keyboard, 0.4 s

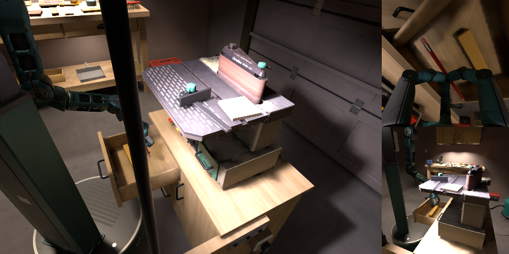R -180 721 725, 24 97 11, -80 13 58, 4, tips 0 -8 137, 12 7 137, -7 4 137. Camera 1344, 2 64 77, 100 -4 0

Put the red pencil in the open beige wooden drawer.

> f37 x4
